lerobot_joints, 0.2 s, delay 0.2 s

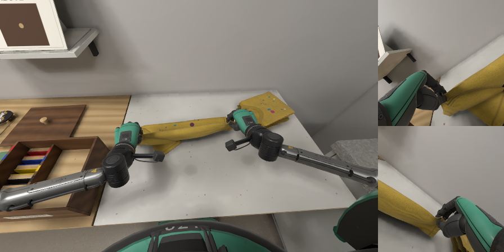R joints 17 69 -50 126 -19 -46 87, 471 -217 914, 50 5 -87, 86 8 50, 0, tips 16 46 121, 24 57 126, 5 56 125, -12 51 122, -28 53 109. L joints 41 59 -81 131 -22 -75 94, 438 156 916, 50 4 -87, -87 -7 -50, 0, tips 16 -41 125, 21 -55 127, 6 -53 126, -13 -47 121, -28 -49 109. Torso joints 321. Base. Head -5 48. Camera 101 -7 1372, 63 -6 -78, -9 -100 0
{"right_j1.pos": 17.2, "right_j2.pos": 68.6, "right_j3.pos": -50.3, "right_j4.pos": 125.8, "right_j5.pos": -19.1, "right_j6.pos": -45.8, "right_j7.pos": 86.6, "right_grip.pos": 0, "right_thumb_x.pos": 15.6, "right_thumb_y.pos": 45.7, "right_thumb_z.pos": 121.5, "right_index_x.pos": 23.7, "right_index_y.pos": 56.8, "right_index_z.pos": 125.7, "right_middle_x.pos": 4.5, "right_middle_y.pos": 55.7, "right_middle_z.pos": 124.8, "right_ring_x.pos": -12.3, "right_ring_y.pos": 50.8, "right_ring_z.pos": 121.8, "right_little_x.pos": -27.7, "right_little_y.pos": 52.7, "right_little_z.pos": 109.5, "left_j1.pos": 41.1, "left_j2.pos": 58.9, "left_j3.pos": -80.8, "left_j4.pos": 130.7, "left_j5.pos": -21.8, "left_j6.pos": -75.3, "left_j7.pos": 94.3, "left_grip.pos": 0, "left_thumb_x.pos": 16.2, "left_thumb_y.pos": -40.6, "left_thumb_z.pos": 124.6, "left_index_x.pos": 21.4, "left_index_y.pos": -55.5, "left_index_z.pos": 127.1, "left_middle_x.pos": 5.9, "left_middle_y.pos": -53.4, "left_middle_z.pos": 126.5, "left_ring_x.pos": -12.6, "left_ring_y.pos": -46.6, "left_ring_z.pos": 121.5, "left_little_x.pos": -27.8, "left_little_y.pos": -48.8, "left_little_z.pos": 109.0, "t1.pos": 320.8, "forward.pos": 0.0, "left.pos": 0.0, "turn_left.pos": 0.0, "pan.pos": -4.9, "tilt.pos": 47.9}

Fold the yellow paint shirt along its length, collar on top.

{"right_j1.pos": 14.6, "right_j2.pos": 67.1, "right_j3.pos": -50.6, "right_j4.pos": 123.7, "right_j5.pos": -23.9, "right_j6.pos": -44.8, "right_j7.pos": 89.1, "right_grip.pos": 0, "right_thumb_x.pos": 19.4, "right_thumb_y.pos": 71.2, "right_thumb_z.pos": 107.4, "right_index_x.pos": 19.8, "right_index_y.pos": 37.8, "right_index_z.pos": 117.3, "right_middle_x.pos": 4.5, "right_middle_y.pos": 47.1, "right_middle_z.pos": 120.5, "right_ring_x.pos": -12.3, "right_ring_y.pos": 50.7, "right_ring_z.pos": 121.8, "right_little_x.pos": -27.7, "right_little_y.pos": 52.7, "right_little_z.pos": 109.5, "left_j1.pos": 38.4, "left_j2.pos": 58.4, "left_j3.pos": -82.4, "left_j4.pos": 129.6, "left_j5.pos": -25.9, "left_j6.pos": -75.5, "left_j7.pos": 96.4, "left_grip.pos": 1, "left_thumb_x.pos": 19.6, "left_thumb_y.pos": -75.7, "left_thumb_z.pos": 106.2, "left_index_x.pos": 18.6, "left_index_y.pos": -30.9, "left_index_z.pos": 116.4, "left_middle_x.pos": 4.4, "left_middle_y.pos": -41.6, "left_middle_z.pos": 120.4, "left_ring_x.pos": -12.6, "left_ring_y.pos": -46.5, "left_ring_z.pos": 121.5, "left_little_x.pos": -27.3, "left_little_y.pos": -49.1, "left_little_z.pos": 108.7, "t1.pos": 320.8, "forward.pos": -0.1, "left.pos": 0.0, "turn_left.pos": 0.0, "pan.pos": -4.9, "tilt.pos": 47.9}
